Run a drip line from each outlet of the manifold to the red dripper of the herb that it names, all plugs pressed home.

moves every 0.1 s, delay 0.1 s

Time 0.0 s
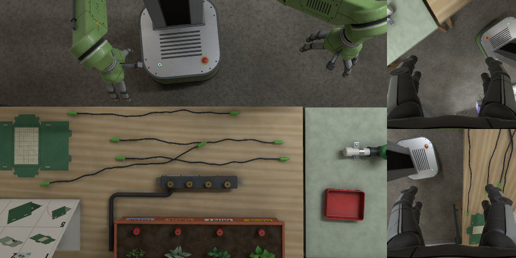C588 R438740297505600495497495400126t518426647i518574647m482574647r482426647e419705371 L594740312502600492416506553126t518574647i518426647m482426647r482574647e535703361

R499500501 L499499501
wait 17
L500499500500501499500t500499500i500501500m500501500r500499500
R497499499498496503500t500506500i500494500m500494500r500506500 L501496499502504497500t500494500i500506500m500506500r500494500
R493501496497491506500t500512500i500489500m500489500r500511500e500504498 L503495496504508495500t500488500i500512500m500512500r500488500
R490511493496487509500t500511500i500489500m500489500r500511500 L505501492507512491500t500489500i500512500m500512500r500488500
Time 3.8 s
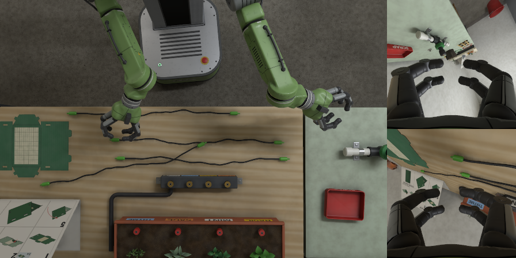C588 R425768248457554428586549486031t518474631i518521631m482521631r482479631e420725364 L609752269587543477543455578032t518527631i518479631m482479631r482521631e526719355

R491501472503478532500t500508496i500489494m500489494r500511494 L498499478521528476500t500492497i500511495m500511495r500489495
R492499474502478533500t500502500i500501500m500501500r500499500 L496497479521527476500t500497500i500499500m500499500r500501500
R492497475503478533500i500503501m500503501r500497501 L494495480521526475500i500498501m500498501r500502501
R492496477503479533500 L493494482521525474500
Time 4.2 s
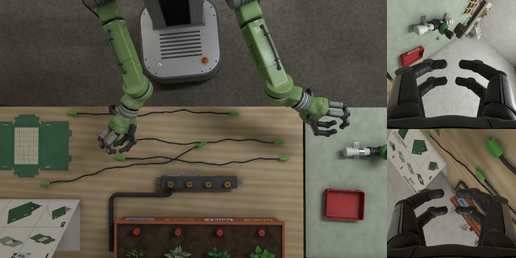C588 R422768234462536415548586515023t518480630i518518629m482518629r482482629e422727359 L608750257583523450543417535022t518520630i518482630m482482630r482518630e525722358

R492495478503480533500 L491494484521524474500
R493496480503481534500 L490495486522523473500
R493497482503482534500 L490495487522522472500i500499500m500499500r500501500
R492498484504482534500 L490496489521521471500
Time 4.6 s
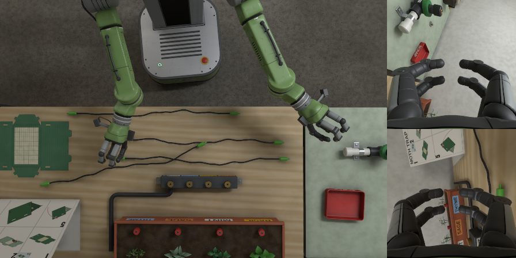C588 R420766226471525408503597525026t518479631i518521630m482521630r482479630e422727356 L604748250572513432517401498025t518520631i518480631m482480631r482520631e525723360

R492499486504482534500 L490497491521520470500
R492500488504482533500 L487499492521520470500
R493502490505482532500 L484500492520521471500
R494502491505482532500 L481503493520522471500
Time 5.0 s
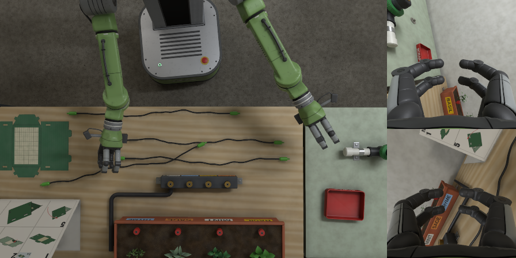C588 R418766219487520403444580524026t518479631i518521630m482521630r482479630e421728353 L598748245551511415464413467025t518521631i518479631m482479631r482521631e526724362

R495504493505481531500 L478505493520522472500
R495505496506480529500 L474507494519524473500
R494504500507479528500 L471508495519525474500
R493504504508478527500 L468509498519527475500
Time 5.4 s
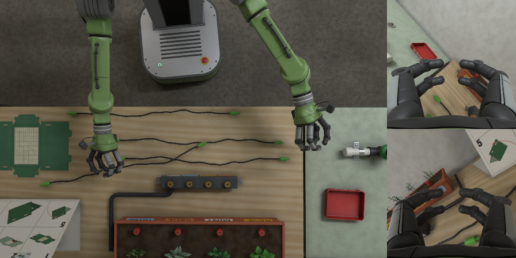C588 R416769217506526404411545507026t518479631i518521630m482521630r482479630e419728350 L587752241526522406423447466026t518521631i518479631m482479631r482521631e526726363

R492504508508478525500 L467509500518528476500
R490501512509479522500 L467509503517527479500
R489500517510479520500 L467506505517526481500
R487500521510480519500 L467506508517526483500
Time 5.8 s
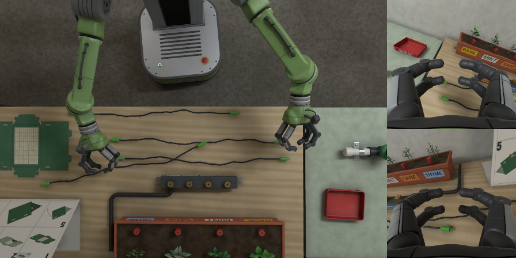C588 R412770222523543413403513481026t518479631i518521630m482521630r482479630e416726350 L572756242500542409402482491026t518521631i518479631m482479631r482521631e527724362

R486501524511480519500 L467508511517526484500
R485502527512480520500 L466511514517527483500
R485504530513479520500 L464512516518528483500
R484506533514478521500 L463513519518529483500
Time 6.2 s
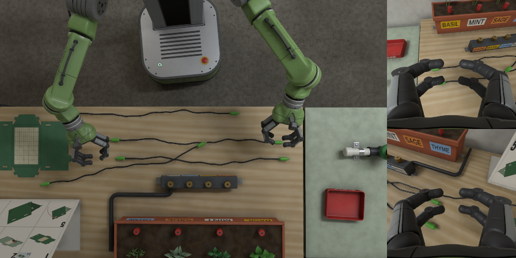C588 R406772233531564429412491454026t518479631i518521630m482521630r482479630e414723349 L557762248482566427404505528026t518521631i518479631m482479631r482521631e528721359

R483507535515476522500 L463514520518530483500
R484506537515474522500 L461515522518531482500
R483505537515473521500 L460514523518533482500
R483504536516473521500 L461513523517534483500
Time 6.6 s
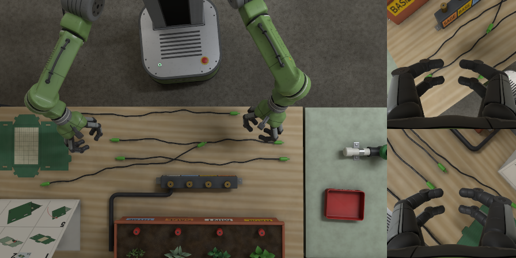C588 R400775247528583452435480426026t518479631i518521630m482521630r482479630e413721348 L544768257477585453425515564026t518521631i518479631m482479631r482521631e527719357

R483502534516472520500 L462512522516534483500
R481502533516472520500 L466512522516534483500
R478503531516473519500 L471513521515532483500
R479508527515476516500 L478516518512528485500
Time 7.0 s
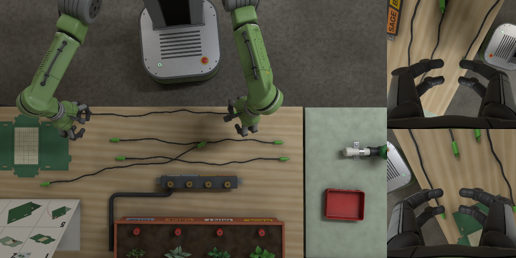C588 R389778264512598485480487403026t518479631i518521630m482521630r482479630e412717345 L528775268488598488474509596026t518521631i518479631m482479631r482521631e522717351

R482512522513481512500 L483520515510523487500
R488517515509488508500 L490522510506515492500
R494519508505493505500 L496521505503508496500
R498513503 L499514503
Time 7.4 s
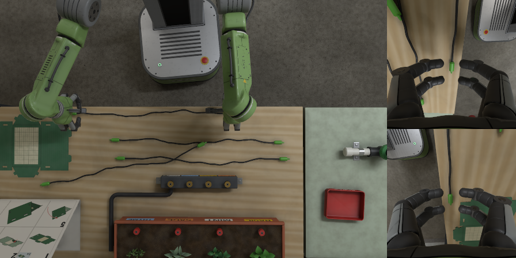C588 R383783271501600499501499400026t518479631i518521630m482521630r482479630e411718343 L524783272499600499498501600026t518521631i518479631m482479631r482521631e520718350

hold
hold
hold
R501499501
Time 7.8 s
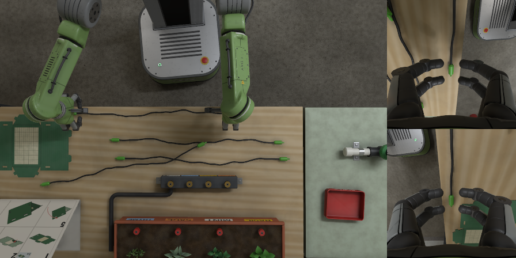C588 R383786271500600500502500400026t518479631i518521630m482521630r482479630e411719343 L524785272500600500499500600026t518521631i518479631m482479631r482521631e520719350

R501499501
R501499501
L501499502
R501499501
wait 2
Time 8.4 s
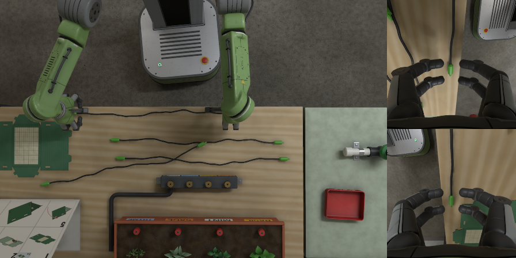C588 R383786271500600500502500400026t518479631i518521630m482521630r482479630e412719343 L524785273500600500499500600026t518521631i518479631m482479631r482521631e520719350

R499506502 L499507500
R497514502 L499514500
R497519502500501500500 L499519501
R498518501 L500519501
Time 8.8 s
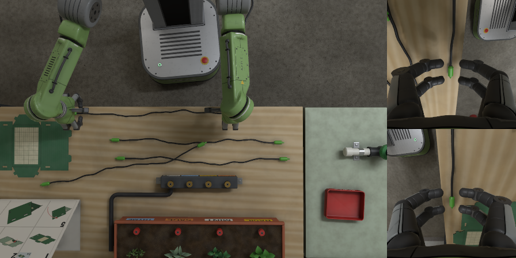C588 R382789271500600500502500400026t518479631i518521630m482521630r482479630e411720343 L523789273500600500499500600026t518521631i518479631m482479631r482521631e520720349

R500515501 L500515501
R500510501t500504499i500498500m500498500r500502500 L501510502t500497500i500503500m500503500r500497500
R500506501t500506499i500495500m500495500r500505500 L500506501t500495500i500505500m500505500r500495500
R500503501t500506500 L500504501t500495500
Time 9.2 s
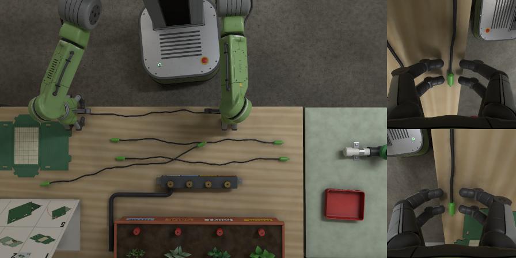C588 R382795271500600500501500400025t518480631i518521630m482521630r482479630e411721342 L523795273500600500499500600025t518520631i518479631m482479631r482521631e520721349

R501501501i500495500m500495500r500505500 Li500505500m500505500r500495500
R501501501i500495500m500495500r500505500 L500501501t500498500i500505500m500505500r500495500
Rt500502500i500495500m500495500r500505500 Lt500498500i500505500m500505500r500495500
Rt500503500i500495500m500495500r500505500 Lt500497500i500505500m500505500r500495500
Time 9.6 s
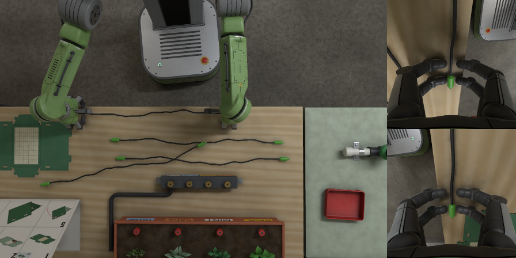C588 R382797272500600500501500400013t518486631i518514630m482514630r482486630e411722342 L523796273500600500499500600013t518515631i518486631m482486631r482514631e520721349

Rt500504500i500495500m500501500r500499500 L501499501t500496500i500505500m500499500r500500499
R500499501t500504500i500495500m500501500r500499500 Lt500496500i500505500m500499500r500500499
Rt500504500i500495501 Lt500496500i500505500
Rt500504500i500495500 Lt500496500i500505500
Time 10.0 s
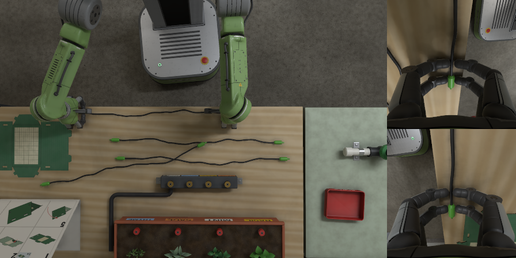C588 R382796272500600500501500400003t518490631i518509631m482514631r482486631e411722342 L523796273500600500499500600003t518511631i518491631m482485631r482514630e520721349

Rt500504500i500495500 Lt500496499i500505499
Rt500505499i500494499 Lt500495499i500506499
Rt500504497i500493496m500494497r500506497 Lt500499498i500502498m500502499
Rt500511491i500483487m500483490r500517490 Lt500492494i500512491m500512493r500489494
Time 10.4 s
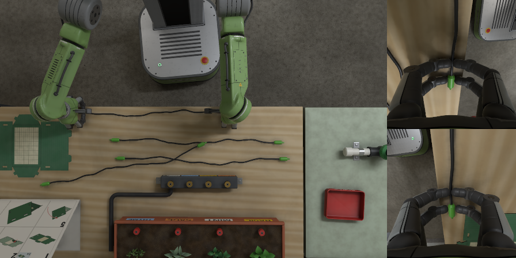C588 R382796272500600500501500400001t518491632i518508632m482514631r482485631e411722342 L523796273500600500499500600001t518509632i518493632m482485631r482514630e520721349

Rt500517486i500474479m500475483r500525483 Lt500486489i500522483m500522486r500480487
Rt500519485i500473477m500475482r500526482 Lt500481485i500528477m500526480r500474481
Li500527478m500525482r500475483
Lr500476483
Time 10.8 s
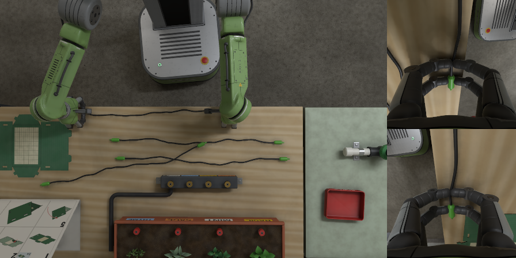C588 R382797271500600500501500400000t518492631i518507631m482511629r482488629e411722342 L523796273500600500499500600000t518508630i518494631m482488629r482511629e520721349

Lt500483487
hold
hold
hold
hold
hold
hold
hold
hold
hold
hold
hold
hold
hold
hold
hold
hold
hold
hold
hold
Ri500473478
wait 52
R500493501 L500493501e500501500
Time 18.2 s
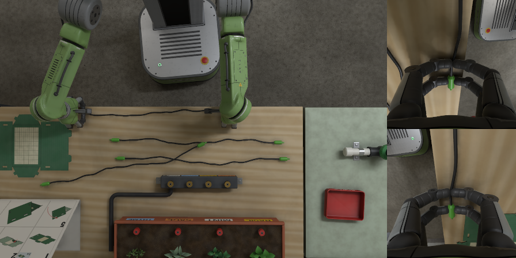C588 R382796272500600500501500400000t518492631i518507630m482511629r482488629e411722342 L523796273500600500499500600000t519508630i518494630m482488629r482511629e520721349

R500485500500500499500 L500485501e500499501
R501476500499501498500 L500476500500499502500e501498500
R501470500499503496500e500495501 L500470500500499504500e502493499
R502464500499507492500e495491497 L499464499499497508500e502495499
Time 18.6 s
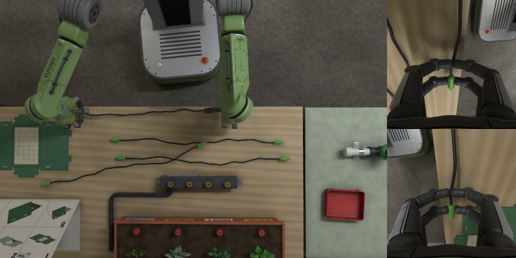C588 R382788271503600499499499400000t518492631i518506631m482511629r482488629e411720343 L523787272497600499498501600000t519508630i518494630m482488629r482511629e520720350

R502460498499510487500 L499461499499495513500
R502461497497513482500 L499462498499494517500
R502464497496515479500 L499466498499493520500
R502466497495516477500 L498467498498493523500
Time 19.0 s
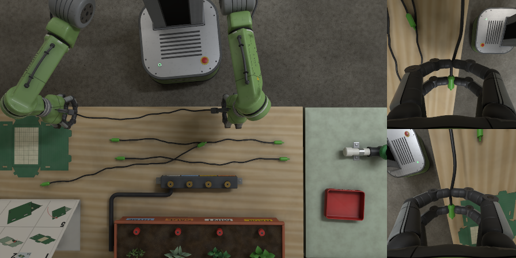C588 R384772270525596492481497402000t518492631i518507631m482511629r482488629e407713341 L522772271475597496489501599000t519508630i518494630m482488629r482511629e523716350

R502466497494517476500 L498468499498493524500
R502465499492516475500 L499468500497493524500
R501464500490515474500 L500468501496493523500
R500462501488514474500 L500465502496493523500
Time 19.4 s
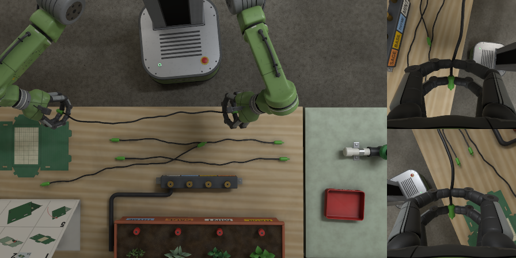C588 R385759268550583476460498408000t518492631i518507631m482511629r482488629e403708342 L520760270448585489480501598000t519508630i518494630m482488629r482511629e526713350

R499460502486513474500 L500462502496493523500
R499460504485512474500 L501460502495493521500
R498461504484511475500 L502459502494494518500
R497463505486508478500 L502461503495495514500
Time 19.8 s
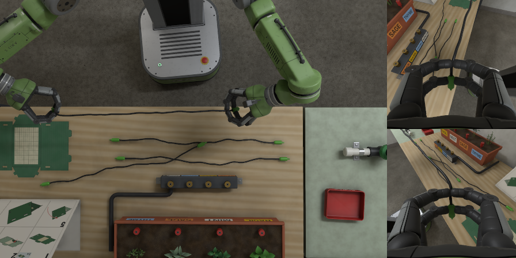C588 R385741268569553451443499418000t518492631i518506631m482511629r482488629e401704348 L519743271427564476469500595000t519508630i518494631m482488629r482511629e529709353

R496467505488505483500 L502465503497496510500t500482487
R496473504492503489500t500519484i500473477m500475482 L502471502498498506500t500482486m500525483
R497479502496502494500r500526482e499502502 L503479502499499503500i500527477r500475483
R497488501e499505500 L504489502t500481485i500527476e502492499
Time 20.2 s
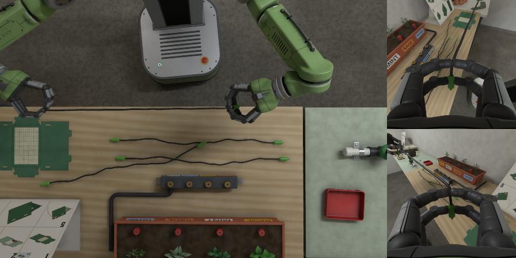C588 R385728269574530440437500422000t518491632i518505632m482511629r482488629e401703351 L519729271421554470465501594000t519508631i518495632m482489629r482511629e529706355

Ri500473476e499502500 L504496501
hold
Rt500520483 Lm500526482
hold
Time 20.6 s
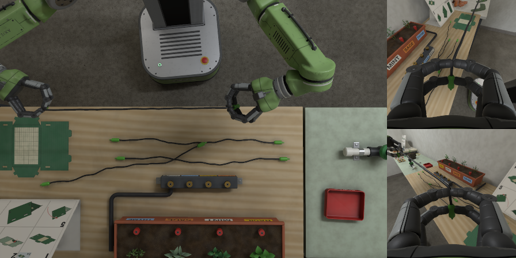C588 R385726269574529439437500423000t518491632i518505632m482511629r482488629e401704351 L519727271421553470465500594000t519509631i518495632m482489629r482511629e529704355

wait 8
B501500500
B502500499
B504499498
B506499497
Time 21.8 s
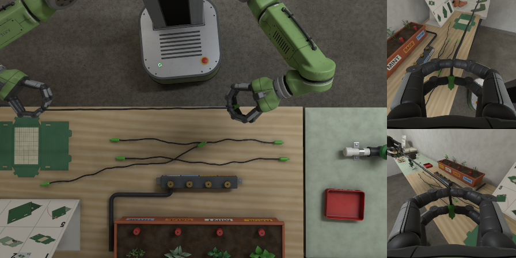C588 R385726269574529439437500423000t518491632i518505632m482511629r482488629e401704351 L519727271421553470465501594000t519509631i518495632m482489629r482511629e529704354

B507499497
R497500501 B508499497
B509499497
B510499496
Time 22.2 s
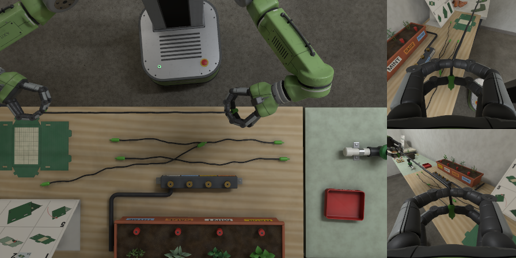C588 R383726267573529439436500423000t518491632i518505632m482511629r482488629e401704349 L518727267421553471466500594000t519509631i518495632m482489629r482511629e529704352

B510499495
B511498495
B510498496
B510499496
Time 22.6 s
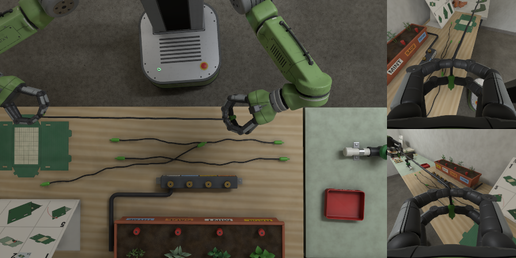C588 R382726264573529438435500424000t518491632i518505632m482511629r482488629e400704345 L516727262420553472467500594000t519509631i518495632m482489629r482511629e528704346

B509499496
B509499497
B507499497
B506499497
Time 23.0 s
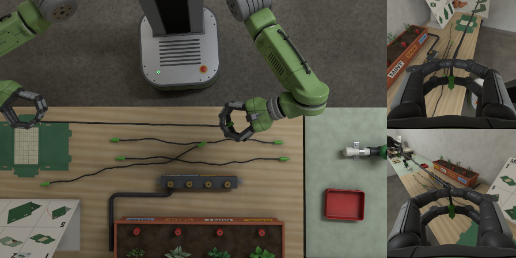C588 R380726260572529437434500425000t518491632i518505632m482511629r482488629e400704341 L514727257420553473468500595000t519509631i518495632m482489629r482511629e528704341

B505499498
hold
hold
B501500499
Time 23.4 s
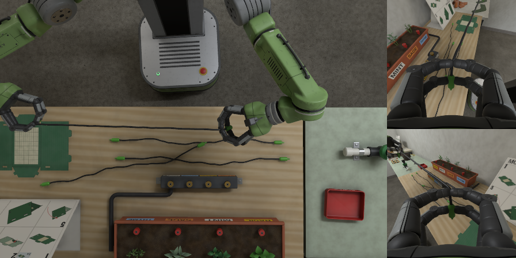C588 R379726259572529437434500425000t518491632i518505632m482511629r482488629e399704340 L513727255420553473469500595000t519509631i518495632m482489629r482511629e527704339

B502500499
B504500498
B505500498
B507499497
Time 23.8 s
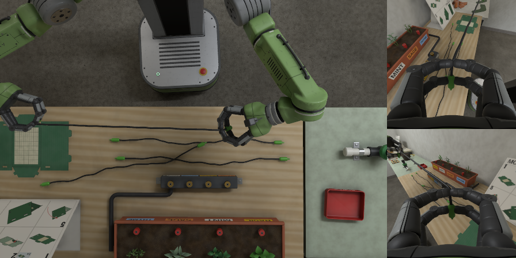C588 R379726259571529436434500425000t518491632i518505632m482511629r482488629e399704340 L513727255420553473469501595000t519509631i518495632m482489629r482511629e527704338

B508499497
B509499496
B510499496
B510498496
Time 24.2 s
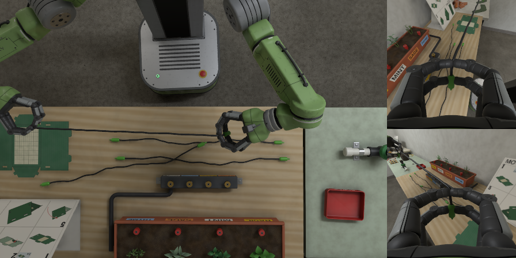C588 R378726256571529436433500426000t518491632i518505632m482511629r482488629e399704337 L512727251419553474470500595000t519509631i518495632m482489629r482511629e527704335

B510498496
B510499496
B510499496
B510499496
